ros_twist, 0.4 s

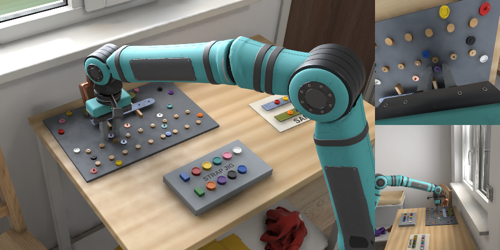R 837 74 21, 0 0 -100, 30 95 0, 23. Base. Camera 91 809 923, 43 -64 -64, -81 -59 4

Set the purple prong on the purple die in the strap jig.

twist: {linear: {x: -0.002, y: 0.000, z: 0.014}, angular: {x: 0.00, y: 0.00, z: 0.00}}
gripper: {position: 0.000}
cmd_vel: {linear: {x: 0.000, y: 0.000}, angular: {z: 0.000}}
